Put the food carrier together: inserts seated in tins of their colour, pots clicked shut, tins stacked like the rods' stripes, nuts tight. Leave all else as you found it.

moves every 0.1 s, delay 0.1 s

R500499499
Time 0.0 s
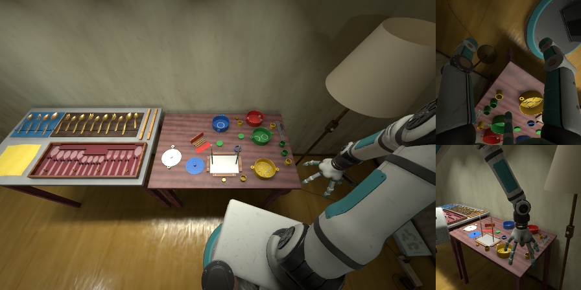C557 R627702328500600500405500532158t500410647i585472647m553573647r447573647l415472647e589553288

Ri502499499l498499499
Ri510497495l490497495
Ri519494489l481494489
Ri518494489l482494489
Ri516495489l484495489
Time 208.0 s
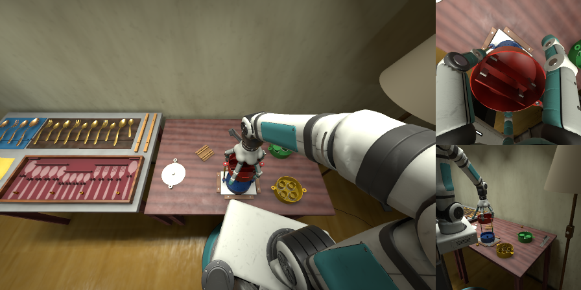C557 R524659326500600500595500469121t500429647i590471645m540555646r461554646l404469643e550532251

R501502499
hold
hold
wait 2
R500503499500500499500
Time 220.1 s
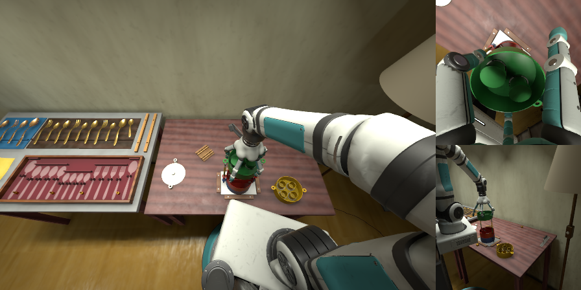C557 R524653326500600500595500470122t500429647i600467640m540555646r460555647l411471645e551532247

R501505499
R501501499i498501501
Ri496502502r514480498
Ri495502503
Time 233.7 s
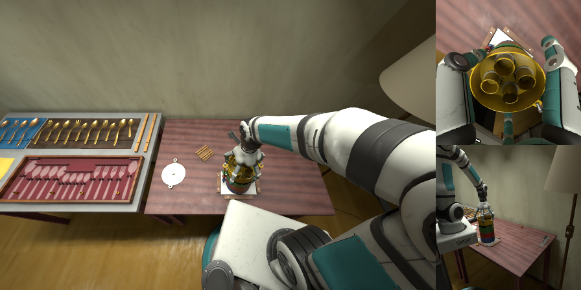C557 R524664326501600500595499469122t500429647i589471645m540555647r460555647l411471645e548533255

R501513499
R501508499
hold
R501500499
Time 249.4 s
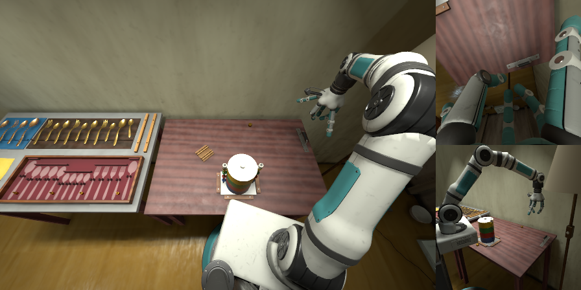C557 R618647386500600499597500525021t500481647i611464631m511515646r489515646l387463629e576554299

R530525525501514500500
R522536518501510499500
R515545512501506499500
R509549507501504499500
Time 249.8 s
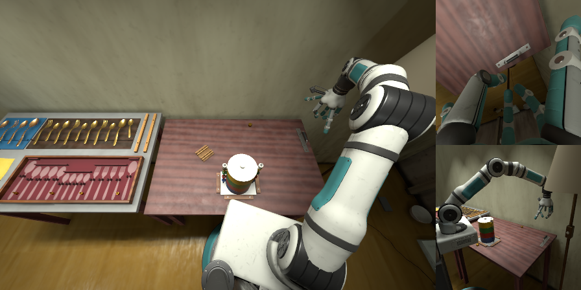C557 R628663395500600499600501508021t500481647i611464631m511516646r489515646l387463629e584568309

R505551504
R503550502501501500500
R502548501
R501542500
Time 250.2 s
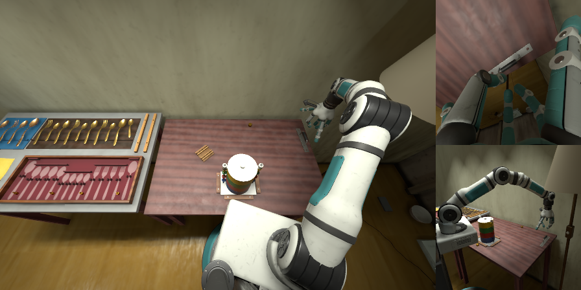C557 R630685397499600500600501506021t500481647i611464631m511516646r489515646l387463629e587579315

R500534499
R500522499
R500512499
R500505499
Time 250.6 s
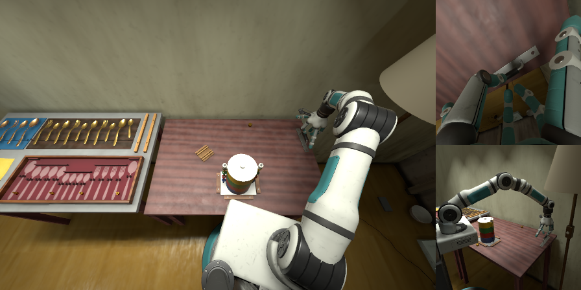C557 R630697397500600500600500506021t500481647i611464631m511516646r489515646l387463629e588585317

R500500499500501500500
hold
hold
hold
R500502499t500497500m501502500r498502500
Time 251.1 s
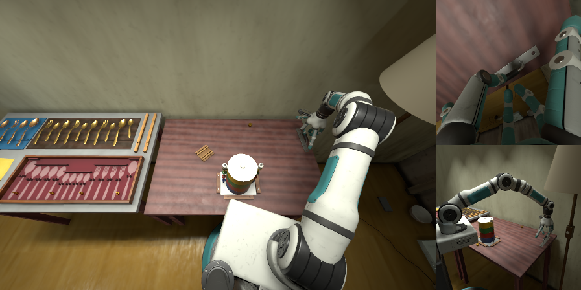C557 R630697397500600500600500505021t500481647i611464631m511516646r489515646l387463629e589585318

R500506499
R500511499
R499514499
R499512499r500501500
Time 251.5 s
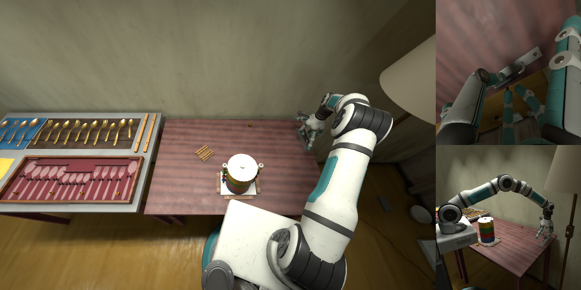C557 R630702397500600500600500505026t500478647i611464631m512517646r487517646l387463629e589588319

R500507499
R500503498
hold
R500499499
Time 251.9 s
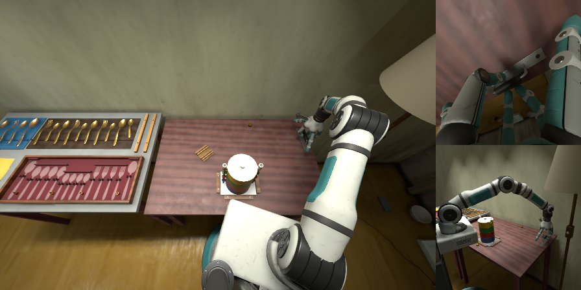C557 R630704397500600500600500505027t500478647i611464631m512517646r488517646l387463629e589589319

hold
Rt500502500i502499498m499499500r501499500
Rt500505500m498496500r503496500
R500500499t500505500
Rt500505500m497496500r503496500
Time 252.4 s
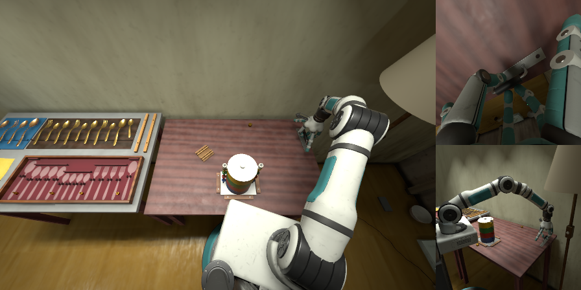C557 R630704397500600500600500505020t500482647i612463630m511515647r489515647l387463629e589589319

Rt500505500m497496500r503496500
Rt500505500m497496500r503496500
Rt500501499m499499499r501499499
Rt500505496i499500501m497496497r502496497l502500502
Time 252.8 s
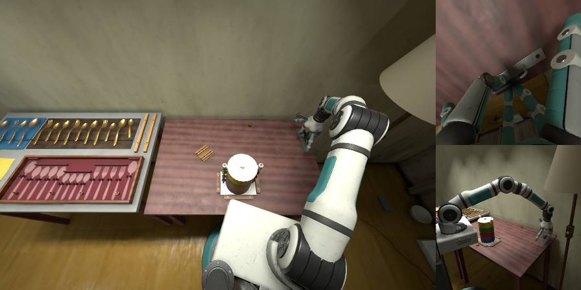C557 R630704397500600500600500505015t500485648i613463629m509513648r491513648l387463629e589589319

Rt500509494i496501503m495493495r504493495l506502505
Rt500512494i493502506m494492495r506492495
R500497499t500511494m495492495r505492495l506502505
R500493499i494502505l506502505
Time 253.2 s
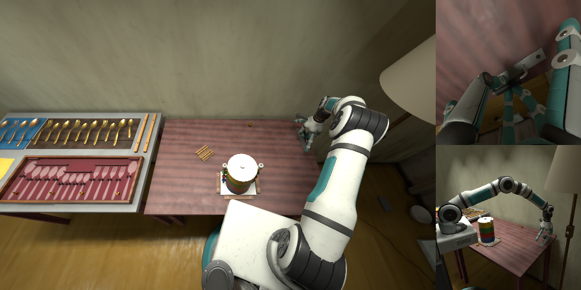C557 R630704397500600500600500505013t500486646i607465634m508512646r492512646l393465634e589589319

R500487499i494502505l506502505
R497478497500499499500i494502505l506502504
R491471494500497499500i494502504m496492495l506502504
R481467488500493500500i497501502l506502504
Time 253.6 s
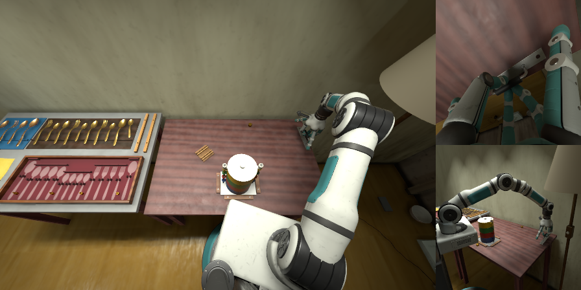C557 R628696396501600500600499507013t500486646i600467640m508512646r492512646l400468639e587582317

R471468482500489501500l507502504
R465471478500487500500i498501501l506502504
R461475475500486500500
R460477474500486501500i497501502r504492495l504501502
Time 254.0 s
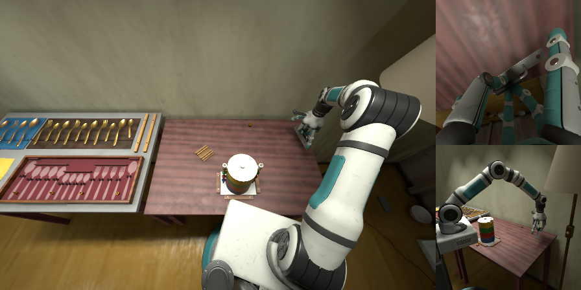C557 R613683387501600501597499526013t500486646i597468641m508512646r492512646l407470644e578564308

R460477475499485501500i497501502l501500500
R460477475499485500500
R460477475499485500500m497492496l501500500
R460477475499485501500
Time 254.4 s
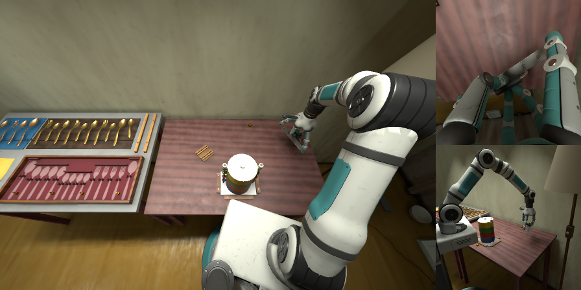C557 R595674376501600500588499548013t500486646i595469643m508512646r492512646l408470644e568551297

R460477475500486501500l503501501
R460477475500486501500
R460477475499485500500
R461477475499485500500
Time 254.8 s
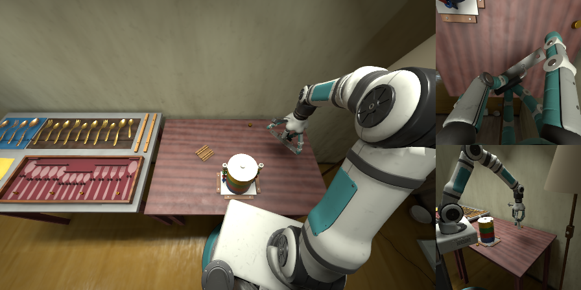C557 R577664365501600500575499566013t500486646i594469643m509512646r492512646l411471645e559541284

R461477475499486501500
R461477475500486501500
R460477475500485501500
R460477475499485501500r503492496
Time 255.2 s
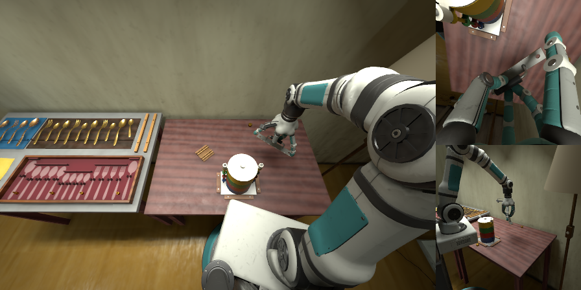C557 R559654354500600501558499582013t500486646i594469643m509512646r492512646l411471645e553535269

R461477475499486500500
R461477475499486500500
R461478475500485501500
R462478474500484501500
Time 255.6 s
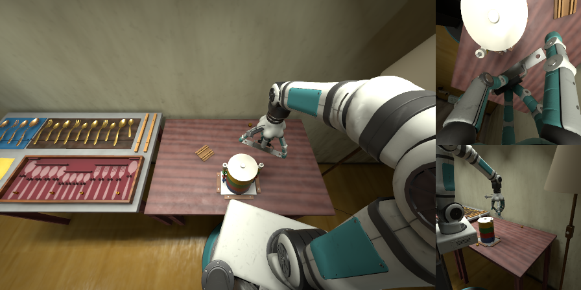C557 R542644343501600500538499593013t500486646i594469643m509512646r492512646l411471645e550533254

R465480473499484501500
R471487473499483501500
R478494475499483501500
R483503479499485501500
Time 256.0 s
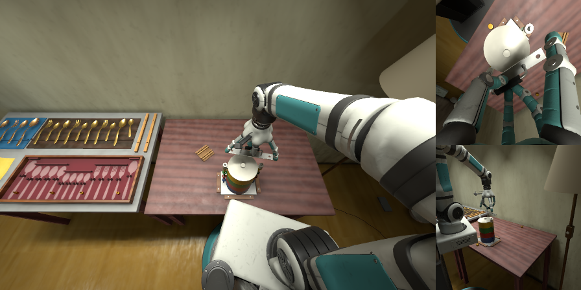C557 R528639332501600500513500599013t500486646i594469643m509512646r492512646l411471645e552532243

R486511483500487501500
R492512490500492500500
R498510497
R500506500
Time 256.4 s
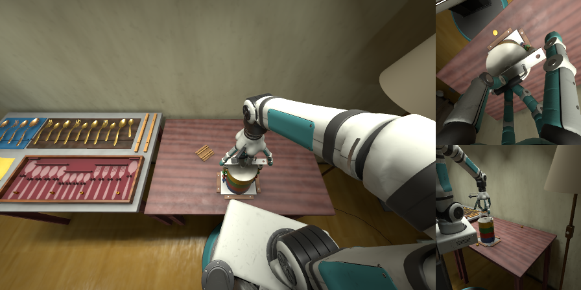C557 R524644327501600500500500600013t500486646i594469643m509512646r492512646l411471645e553532242

R501501500500500501500
hold
hold
hold
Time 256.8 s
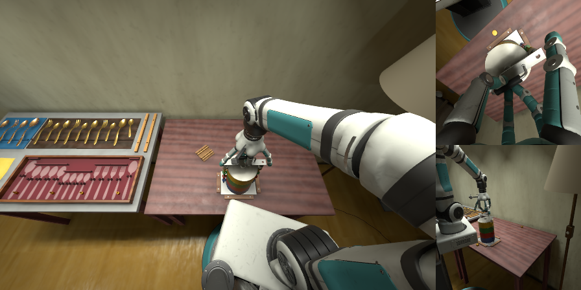C557 R524644327500600500500500600013t500486646i594469643m509512646r492512646l411471645e552532243

R500502499499500500500r502491495
R500505498498501500500
R500507499
R501508499
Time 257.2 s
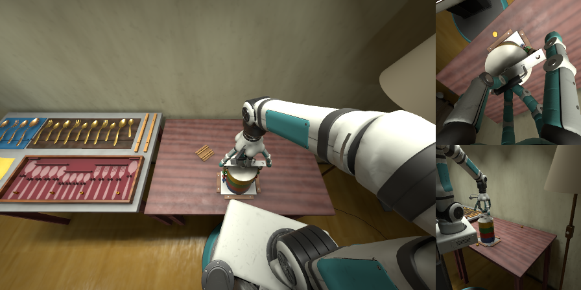C557 R524647327500600498501502600013t500486646i594469643m508512646r491512646l411471645e552532245

R501508499
R501506500
R501503500
hold
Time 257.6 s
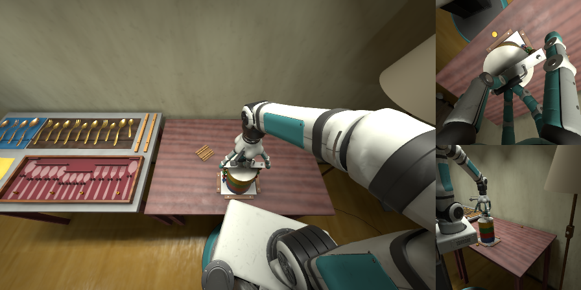C557 R524649327500600498501502600013t500486646i594469643m508512646r491512646l411471645e551532246

R501500499
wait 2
R501501499t500505497m499496498r501496498
Rt500499500m500499500r500499500
Rm500501500r500501500
Rm501501500r499501500
R500498499t500500499m501501500r499501500
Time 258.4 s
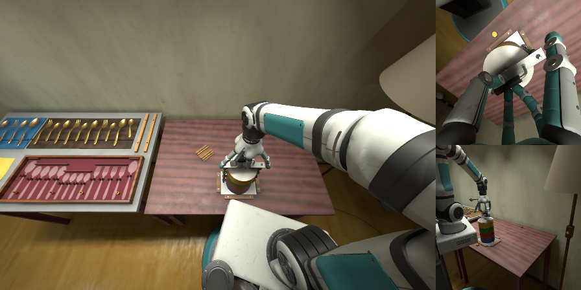C557 R524650327500600498501502600015t500484647i594469643m509513646r491513646l411471645e551532246

R500493500
R501487500
R501484499
R501487499t500499501i508498495l490497495
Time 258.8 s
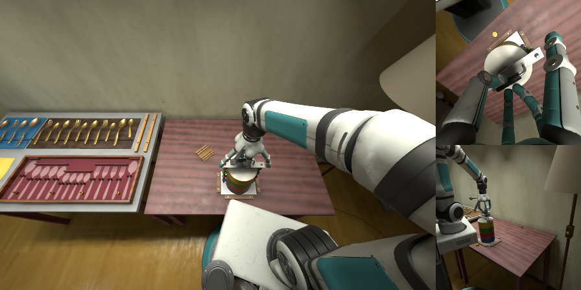C557 R524645327500600498501502600016t500484646i594469643m509513646r490513646l411471645e552532244

R501492499i513496491m501501500l487496492
R501495500i513496490r499501500l487496492
Ri510497492l487496491
Ri507498494r499501501
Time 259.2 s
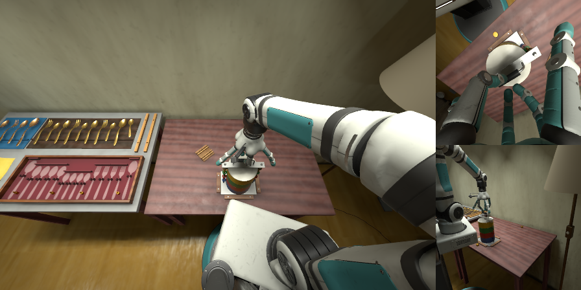C557 R524643327500600498501502600018t500483647i606466635m510514646r490514646l397466637e552532243

Ri507498494l493498495
Ri504499496l494498495
Ri502499498
R501497499t500496500m502503501r498502500
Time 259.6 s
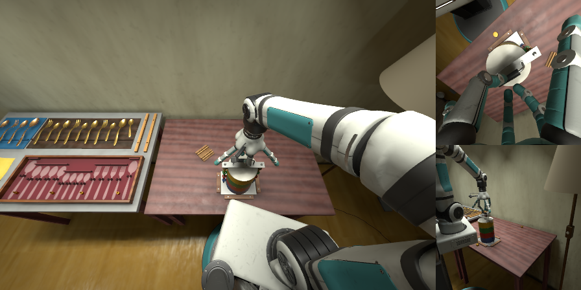C557 R524643327500600498501502600019t500483647i612464630m510514646r489515647l389464630e552532243

R501492499t500494500m504505501r497505500
R499492507t500494500m503505500
R497497520m502503500r498503500
R495507532
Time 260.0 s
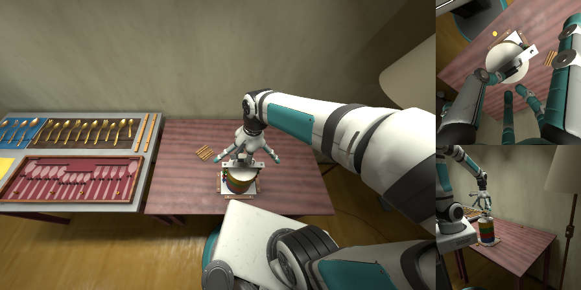C557 R523640331500600498501502600030t500477647i613463629m513519647r487519647l388463630e551532246

R494517541500499500500
R497524545
R501526546
R506527545
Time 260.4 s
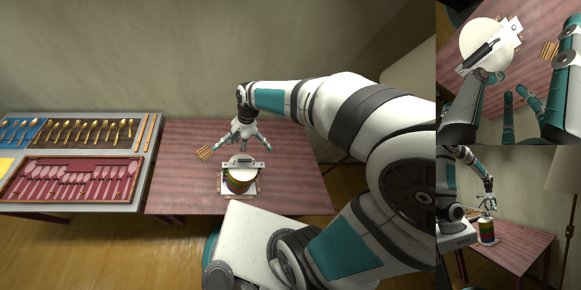C557 R521650350500600497500503600031t500476647i613463629m513519647r486519647l388463630e545535268

R510528544502500500500
R513527544
R515527543
R517527542
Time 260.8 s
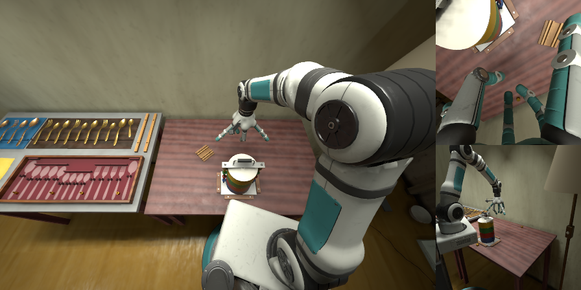C557 R526663370500600498500502600031t500476647i613463629m513519647r486519647l388463630e543543288

R518527542501499500500
R519527541
R520527541
R520526541502500500500
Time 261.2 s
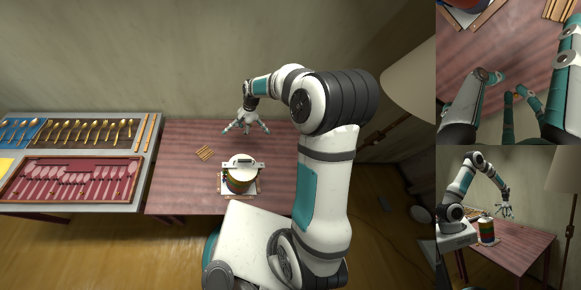C557 R534676389500600498499502600031t500476647i613463629m513519647r486519647l388463630e544556306

R520526541
R520527541
R520527541501499500500
R520527540
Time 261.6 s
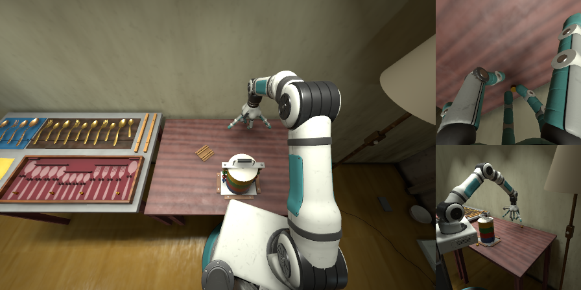C557 R543688408500600498498502600031t500476647i613463629m513519647r486519647l388463630e547573321

R519527540
R517526535502500500500
R514525527
R508520517
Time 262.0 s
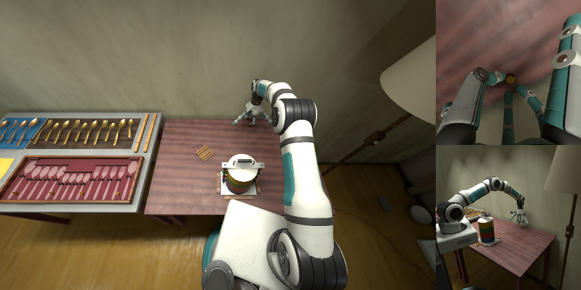C557 R550700423500600499498501600031t500476647i613463629m513519647r486519647l388463630e551595331

R503515507
R501508500
hold
R501499499
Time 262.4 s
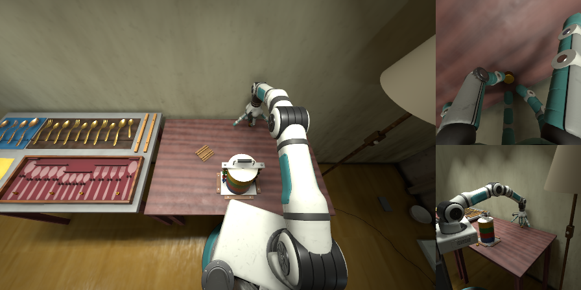C557 R551705425500600500498500600031t500476647i613463629m513519647r486519647l388463630e551600332

hold
hold
hold
R500501499
R500505499
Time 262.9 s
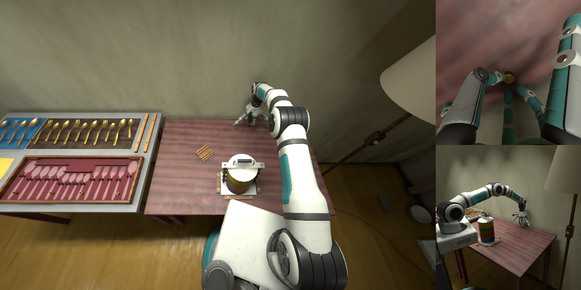C557 R551706426500600500498500600031t500476647i613463629m513519647r486519647l388463630e551601332

R500510499
R500513499
R501510499
R501506499
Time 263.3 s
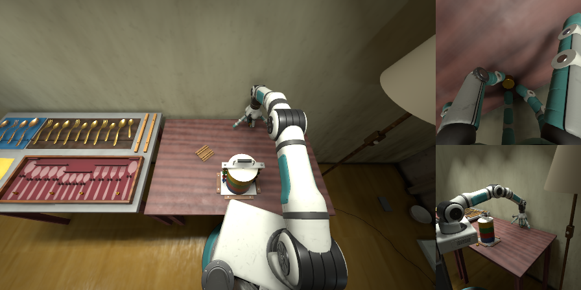C557 R551711426500600500498500600031t500476647i613463629m513519647r486519647l388463630e551605333

hold
R500500498
hold
hold
Rt500502500m499498500r501498500
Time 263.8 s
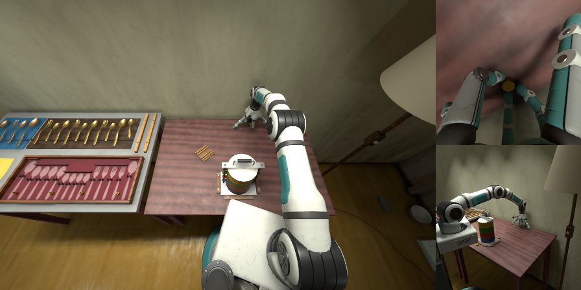C557 R551712426500600500498500600031t500476647i613463629m513519647r486519647l388463630e551605333

R501499499t500505500m497495500r503496500
Rt500505500r503496500
Rt500505500m497495500r503495500
Rt500506500m496495500r503495500
Rt500500499m499499499r504495499
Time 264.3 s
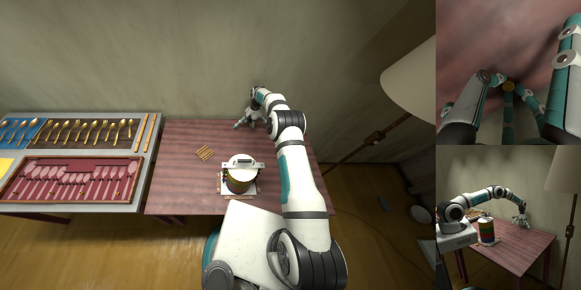C557 R551712426500600500498500600022t500481647i613463629m511515648r489515647l388463630e551605333

Rt500504497m497496497r502497497
Rt500510494i497501502m495493494r505494495l504501504
Rt500514493i494502505m493491494r506493494l506502505
Rt500511495i494502505m495493496r505494496
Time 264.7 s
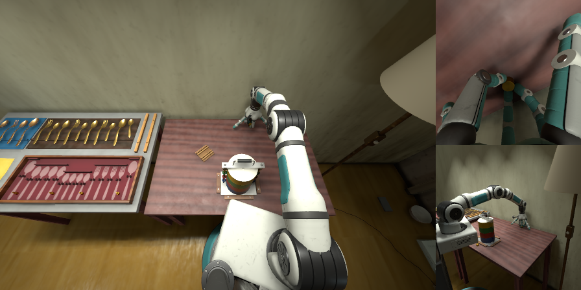C557 R551712426500600500498500600019t500481647i611464631m510514647r490513646l389464631e551605333

R500493498i494502505l506502505
R500487497i494502505l506502505
R502480491500501500500i494502505l506502504
R504475481500503500500i494502504m494492495l506502504
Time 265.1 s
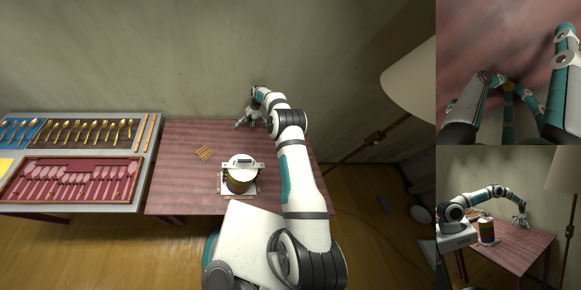C557 R551709425500600500498500600019t500482647i604466637m511514647r490514646l396466637e551600332

R506472470500505500500i494502504l506502504
R507471460500506500500t500511495i495502503m494491495r505493496l507502504
R507471456500507500500t500511494i494502503m493491494r506492495l507502504
R507472454499507500500t500513493m493490494
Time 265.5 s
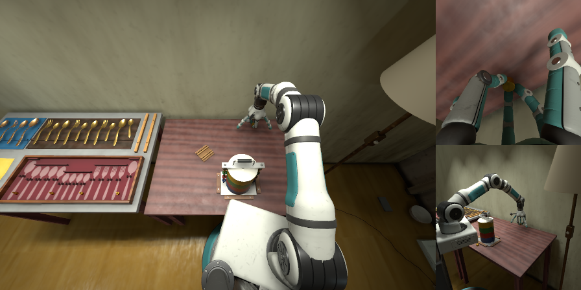C557 R553697411500600501506499600019t500482647i597469641m511514647r490514646l404469642e552576322

R507473454499508500500i495501503m492489493r507491494l504502502
R507473454499508500500i495501502
R505473454499507500500l503501501
R503473454499507500500
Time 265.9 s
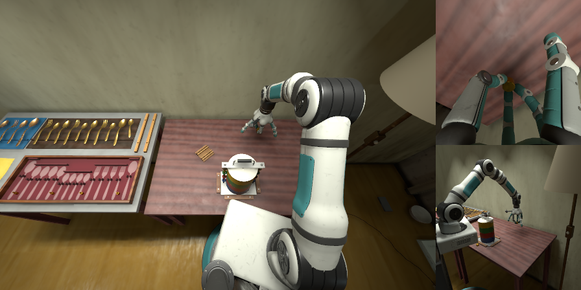C557 R556685391500600501518499598019t500482647i591470644m510514647r490514646l409471644e553557308

R501472454500508500500
R498472454500508500500
R495473455499508500500
R493473455499508500500
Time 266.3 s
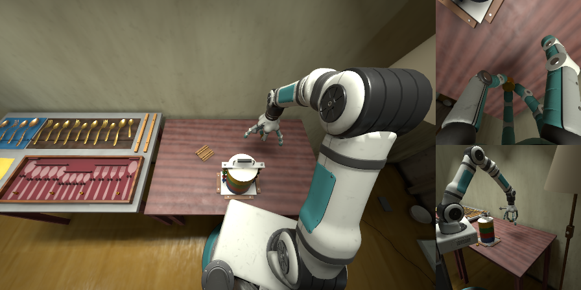C557 R556673371501600501530499596019t500482647i589471645m510514647r490514646l411471645e552543289

R492472455499508500500
R490472456499507501500
R488473456499507501500
R486473456499508500500
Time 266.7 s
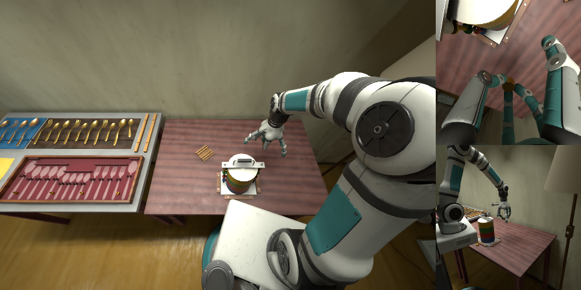C557 R552661351500600501541499591019t500482647i589471645m510514647r490514646l411471645e551535268

R486473457499508500500
R486475459499507500500
R488480463499506500500
R491487470499505500500
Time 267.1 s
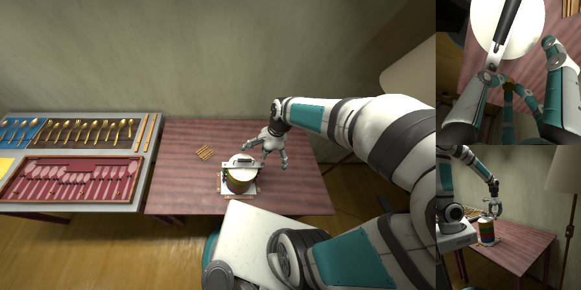C557 R545650333501600501551499586019t500482647i589471645m510514647r490514646l411471645e551532245

R495497482
R498504493500501501500
R500504499
R501501500
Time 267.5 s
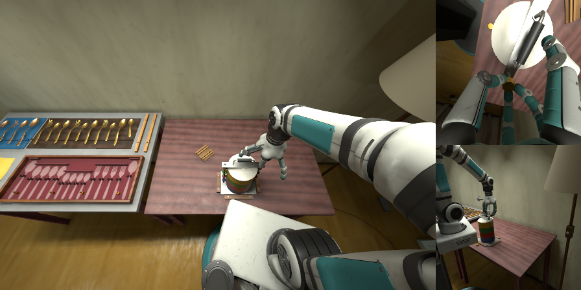C557 R543650326500600501554499584019t500482647i589471645m510514647r490514646l411471645e552532240

R501500500499500500500
hold
R501499499
hold
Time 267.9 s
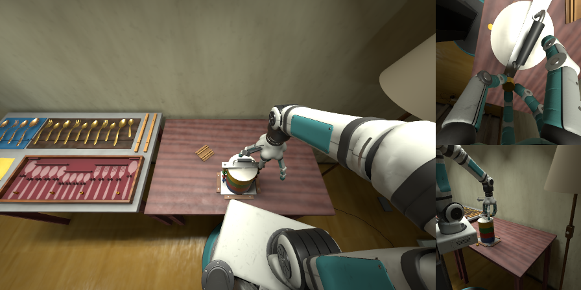C557 R543650326500600500554500584019t500482647i589471645m510514647r490514646l411471645e552532241

hold
hold
R501503500501500498500
R501506500502500496500
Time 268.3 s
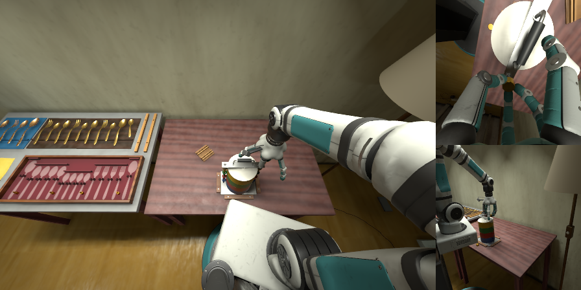C557 R543651326502600500554499584019t500482647i589471645m510514647r490514646l411471645e552532241

R501508499502500497500
R501509499501500498500
R501508499
R501506500
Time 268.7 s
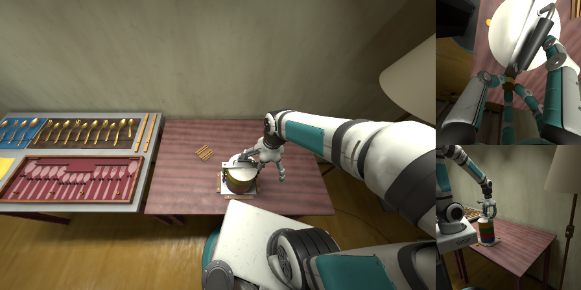C557 R543655326505600502554496584019t500483647i589471645m510514647r490514646l411471645e551532243

R501504499
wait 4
Rt500506497m497494497r504495497
R501503499t500499500m500499500r500499500
Rm500501500r500501500
R501502499m500501500r500501500
